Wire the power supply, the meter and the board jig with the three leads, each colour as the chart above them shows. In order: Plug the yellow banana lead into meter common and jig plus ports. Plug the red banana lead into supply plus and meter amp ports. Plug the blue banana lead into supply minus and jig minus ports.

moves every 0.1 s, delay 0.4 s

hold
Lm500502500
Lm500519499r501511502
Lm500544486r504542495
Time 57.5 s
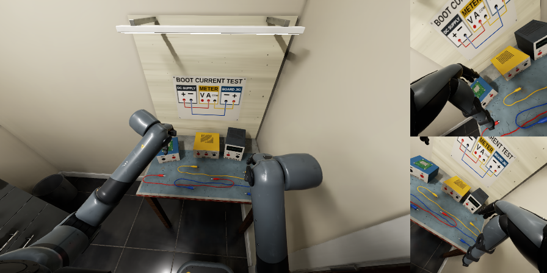C543 R544611313500600499507501600096t517487622i529606624m506607625r482607621e543625228 L456615359500600500493500400096t517513622i529394623m506393625r482393621e411610269

Li500501500m500555464r505563468
Lm500542457r504552450
Lm500518469r501524457
hold
Lm500501494r500501493
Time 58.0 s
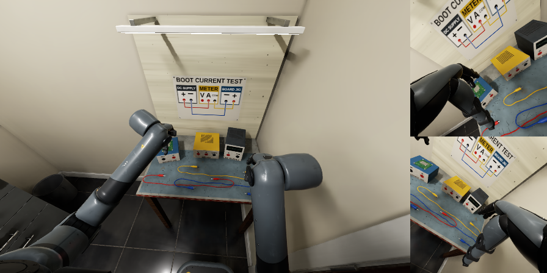C543 R544611313500600499507501600096t517487622i529606624m506607625r482607621e543625228 L456615359500600500493500400080t517513622i529394624m506438610r486437614e411610269

Lm500501496r500500495
Rm500498500 Lr500499496
Rm500481499r501490501 Lm500500498
Rm500456486r504458495
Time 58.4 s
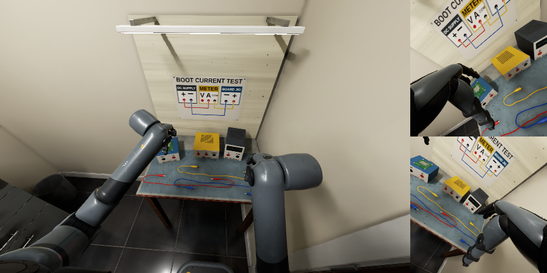C543 R544611313500600499507501600096t517487622i529606624m506607625r482607621e543625228 L456615359500600500493500400071t517513622i529395624m506456578r487461571e411610269

Ri500499500m500445464r505437468
Rm500458457r504449448
Rm500481469r501477454
hold
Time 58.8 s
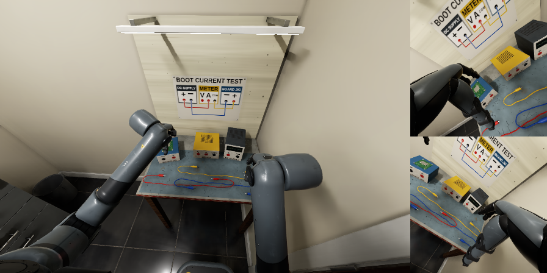C543 R544611313500600499507501600091t517487622i529606624m506585622r483591622e543625228 L456615359500600500493500400071t517513622i529395624m506456575r487460567e411610269

Rm500499494r500500492
Rm500500495
B500500504
B500500515
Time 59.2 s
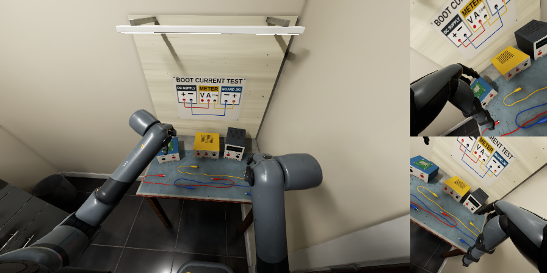C543 R544611313500600499507501600070t517487622i529605624m506544580r487540569e543625228 L456615359500600500493500400071t517513622i529395624m506456575r487460567e411610269

B500500531
L498500500 B500500546
R497500500 L497500499 B500500558
B500500566
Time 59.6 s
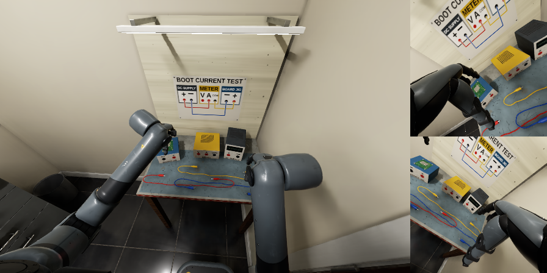C543 R544611313500600499507501600071t517487622i529605624m506544575r487540567e543625228 L456615359500600500493500400071t517513622i529395624m506456575r487460567e411610269

L499500499 B500500571
R500499500 B500500572
B500500570
B500500565
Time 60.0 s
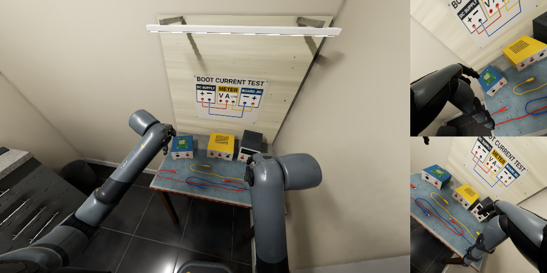C543 R543611313500600499507501600071t517487622i529605624m506544575r487540567e543625228 L456615359500600499493499400071t517513622i529395624m506456575r487460567e411610269

L500500500 B500500557
B500500546
R501500499 B500500532
R502500499 L502499500 B500500517
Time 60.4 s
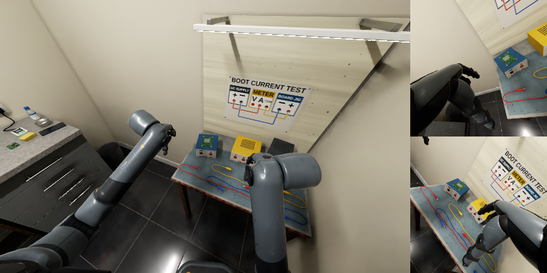C543 R543611313500600499507501600071t517487622i529605624m506544575r487540567e543625228 L456615359500600500493500400071t517513622i529395624m506456575r487460567e411610268

R503500499 L503499500 B504500504
B515500499
R501501502 B530500498
L500503506 B544500499
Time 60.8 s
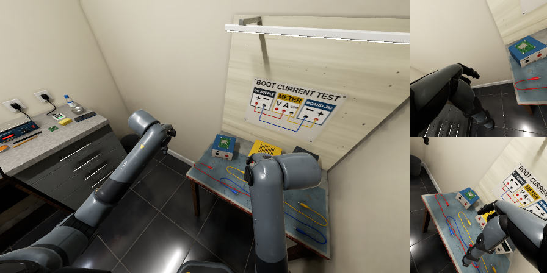C543 R544611313500600499507501600071t517487622i529605624m506544575r487540567e543625228 L456615359500600500493500400071t517513622i529395624m506456575r487460567e412610269

B553500500
B556500501
B552500501
B544500500
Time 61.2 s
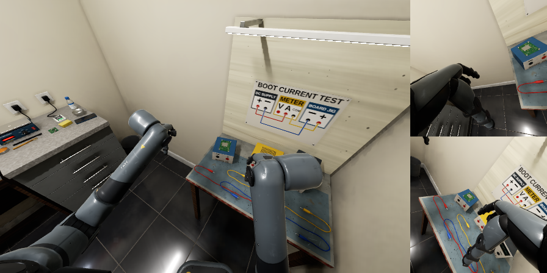C543 R544610313500600500507500600071t517487622i529605624m506544575r487540567e543625230 L456614360500600500493500400071t517513622i529395624m506456575r487460567e411610271

B532500500
B516500500
L500498496 B504500495
B499500483
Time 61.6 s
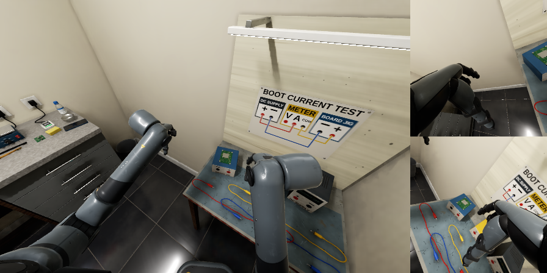C543 R544611312500600499507501600070t517487622i529605624m506544575r487540567e543625227 L456615359500600499493499400071t517513622i529395624m506456575r487460567e411610267

B499500467
R502500500 L502500501 B500500453
R503502502 L503501504 B500500442
L503501503 B500500434
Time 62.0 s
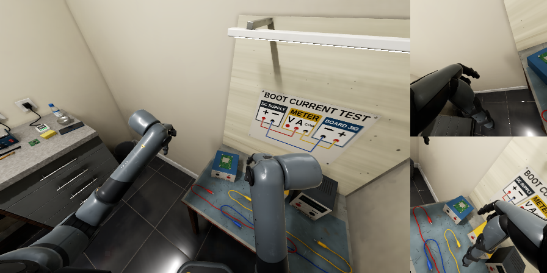C543 R544611313500600499507501600070t517487622i529605624m506544575r487540567e543625228 L456615359500600499493499400071t517513622i529395624m506456575r487460567e412610269

R501500499 B500500429
B500500428
B500500430
B500500435
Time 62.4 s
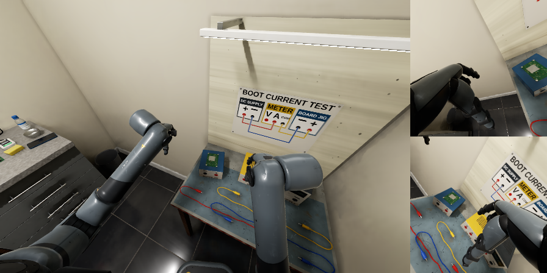C543 R544611312500600499507501600070t517487622i529605624m506544575r487540567e543625227 L457615359500600499493499400071t517513622i529395624m506456575r487460567e412610268

B500500444
B500500456
B500500470
L498500498 B500500485
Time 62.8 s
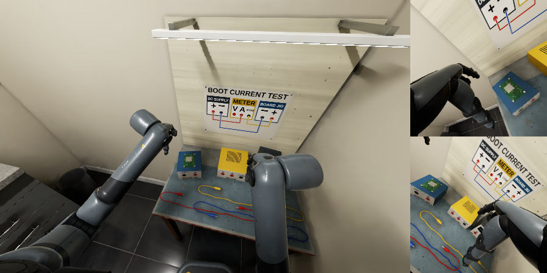C543 R544611313500600499507501600070t517487622i529605624m506544575r487540567e543625228 L457615359500600500493500400071t517513622i529395624m506456575r487460567e412610269

R498499500 L497500499
hold
hold
hold
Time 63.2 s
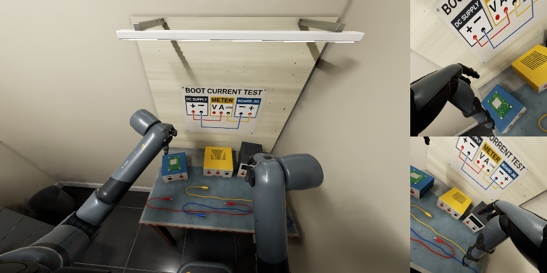C543 R544611313499600499507501600070t517487622i529605624m506544575r487540567e543625228 L456615359500600499493499400071t517513622i529395624m506456575r487460567e411610269

hold
R502501500i500499501 L502500499i500501501
R507504502t500506502i499489502e510501498 L506504496500500499500t500494502i499511502
R514509505500501501500t500511502i498483500e521503497 L512509493500499498500t500489502i498517500
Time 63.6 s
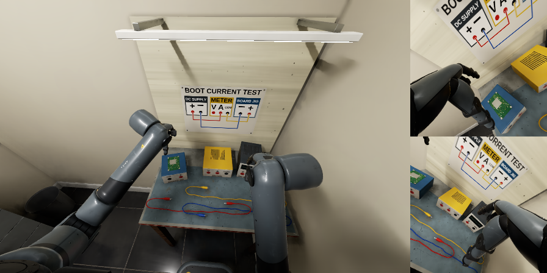C543 R544611313500600499507501600070t517487622i529605624m506544575r487540567e543625228 L456615359500600500493500400071t517513622i529395624m506456575r487460567e412610269

R520514507501502502500t500512501e529503493 L517513490500499497500t500488501
R524518508501503502500t500511499i499490492e533501489 L521516488500499497500t500489499i499510492
R526521509501503503500t500509494i499490486e535499486 L523519487500498496500t500491494i499510486
R526524509501503503500t500512487i499490486e536497483 L523523486500498495500t500488487i499510486
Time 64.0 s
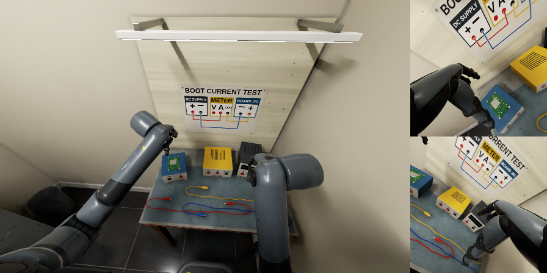C543 R547613314499600499508501600060t517492623i528594625m506544575r487540567e548626227 L459617358502600500493500400060t517508623i528406625m506456575r487460567e413611268

R525526509501503503500t500512486i499490492e534495482 L522525487500498494500t500488486i499510492
R525527509502504503500t500511489i499490497e523494482 L521526487499497494500t500489489i499510497
R524528508502504503500t500510495i499489500e509496484 L520528488499497494500t500490495i499511500
R522530507501504503500t500510498i499495499 L519529488500498494500t500490498i499505500
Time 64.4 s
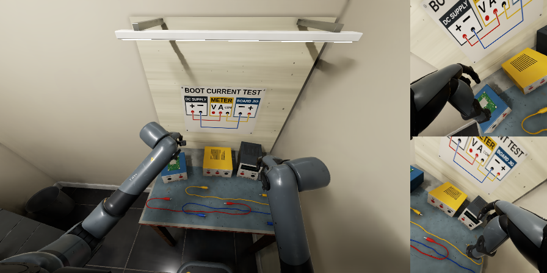C543 R557622318495600500512501599036t517508618i527578612m506544575r487540567e562626222 L468625352508600500496500400037t517492618i527422612m506456575r487460567e416616262

R521531507501504503500t500511500i499495500 L517530489500498495500t500489500i499505500
R520531507502503503500t500500499i500498499 L517530490500498495500t500500499i500503499r500500499
R519532507502503503500t501505498i499491496m500500498r500500498 L516531490500497494500t501495498i499510496m500500498r500500497
R518534507501504503500t500498500i500499500m500500501r500500501 L515532490500497494500t500502500i500501500m500500501r500500499
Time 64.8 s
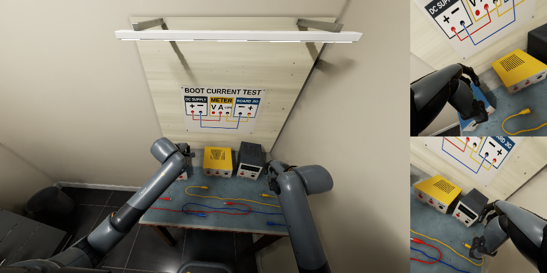C543 R568635321491600502518500598017t517521608i526567609m506544575r487540567e568624216 L478637347516599499500499400017t517479608i526433609m506456575r487460567e419620254

R516534506501504503500t500501500m500500501r500500501e503499496 L513532492500498495500t500499501m500500501r500500501
R514534505501503502500t499502501r500500501e513496494 L511532493500499495500t499498501m500500501
R511533504501502502500t500504499i499495499m500500499r500500499e511497495 L509531494500498496500t501496498i500504498m500500499r500499500
R509530503501502502500t501512496i499488494m500500497r500500497e503499498 L508529495500498497500t501489495i499512494m500500497r500500497
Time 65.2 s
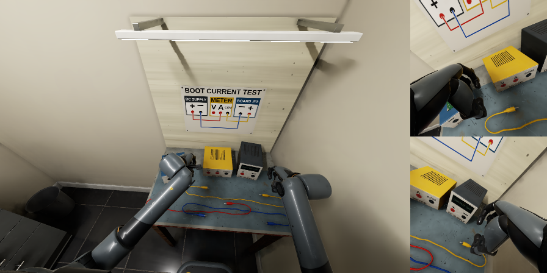C543 R576649324486599504523500597009t518527607i525561607m506544574r487540566e568624213 L485651343524597500504499400008t518473607i525440607m506456574r487460565e423623246

R507527502501502501500t500502500i500499500m500501500r500500499 L506526496500499498500t500499500i500499500m500500501r500500501
R505525502t500498501i501506502m500500501r500500501 L503523498500499498500m500500501r500500501
R503522501 L502521498
R502519501 L502518499
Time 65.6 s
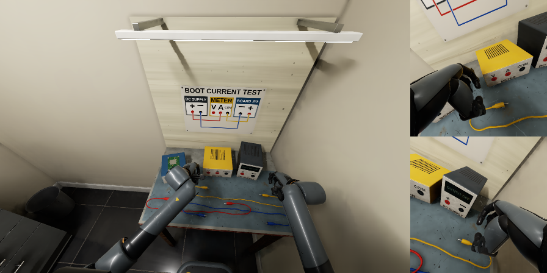C543 R581663326482598505527499596003t517531606i525558607m506544574r487540566e571623212 L489664340530595500506498400004t518469606i525442606m506456574r487459566e426624241

R501516500 L501515499i500499501
R501513500 L500512500
R500507500 L500507500
hold
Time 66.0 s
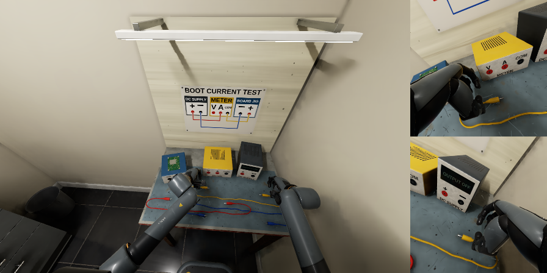C543 R583673327482598506527499596008t517529607i525563608m506544575r487540567e571623213 L491673339532595500507498400007t517470607i525437608m506456575r487459567e428625239

hold
hold
R498508497501506506500 L508504497500498500500
R497516494502510511500e493500494 L516510495500497500500e512502498
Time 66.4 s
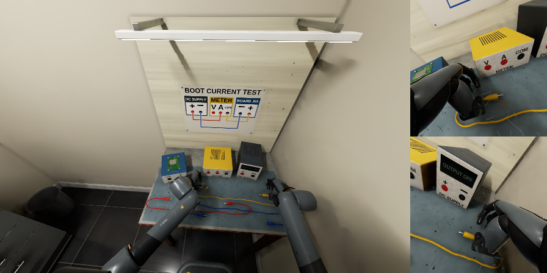C543 R583677327482598506527499596008t517529607i525564609m506544575r487540567e570623213 L491677339532595500507498400008t517471607i525436609m506456575r487459567e429625239

R498518495501508510500e503498494 L514516495500497500500e507501502
R500517497501505506500e504499498 L508518497500497500500e500500505
R500514500 L503515499500498500500e499500504
R499509500 L500511500e501500501
R499505500 L499508500e501500500
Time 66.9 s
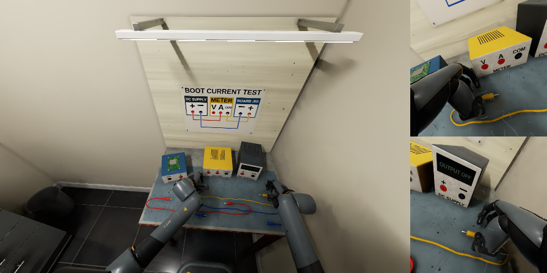C543 R582681325473596510536501593008t517529607i525564609m506544575r487540567e569623211 L495680338532595501510498401008t517471607i525436609m506456575r487459567e432625239

R500504500 L500505499e501500500
R500503500
hold
Lt499501502
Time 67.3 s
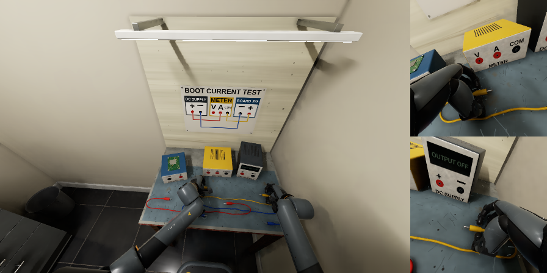C543 R581686325470595511539501592008t517529607i525564609m506544575r487540567e569623211 L496686337532595502512498401008t517471607i525436609m506456575r487459567e432625240

Rt499500501 Lt499502502
Rt500502501i500498500 Lt500499502i500503500
Rt500504501i500496500 Lt500497501i500505500
Ri500496500 Li500505500
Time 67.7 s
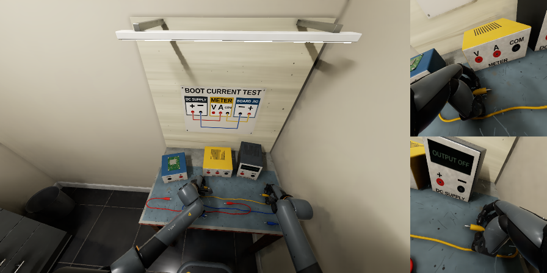C543 R581687325470595511539501592008t518529607i525564609m506544575r487540567e569623212 L496686338532595502512498401007t518470607i525436609m506456575r487459567e433625240

Ri500495500 Li500505500
Rt500502500i500495500 Lt500498501i500505500
Rt499502500i499495500 Lt500498501i500501500
Rt499498500i500500499 Lt500498499i500503498m500500499r500500499
Rt500503499i500497498m500500499r500500499 Lt500494497i499507495m500500497r500500497
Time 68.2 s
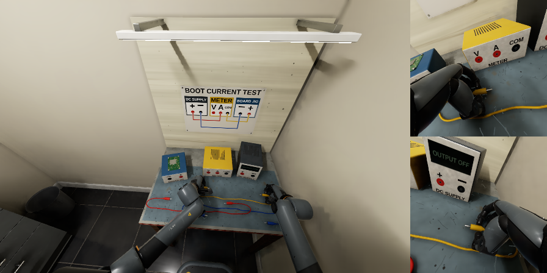C543 R581687325470595511539501592003t518532607i525560609m506544575r487540567e569623212 L496686338532595502512498401003t518468607i525441609m506456575r487459567e432625241

Rt501507497i500493496m500500497r500500497 Lt501491496i499510494
Rt501510496i499491495 Lm500500497r500500497
Rm500500497r500500497 Lt501490497i499510495m500500497r500500497
R501499500t501511496i499491495m500500497r500500497 L499501501m500500497r500500497
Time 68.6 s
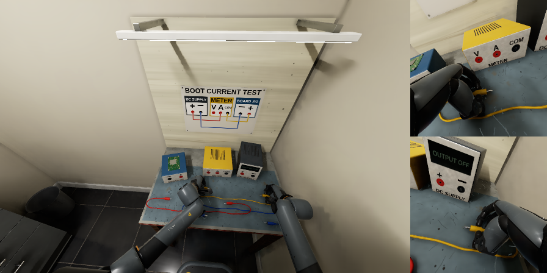C543 R581687325470595511539501592002t518532607i525557609m506544575r487540567e569623212 L496686337532595502512498401001t518467607i525443609m506456574r487459566e433625240

R501496500m500500497r500500497 L499498501m500500497r500500497
R500491500t502509497i499492496m500500497r500500497 L499492500t502489496m500500497r500500497
R499486500t502505498i499495498m500500497r500500497 L500486500t502491497i499508496m500500497
R499480499t502503498m500500497 L500480499t502495498i499505498m500500497r500499497
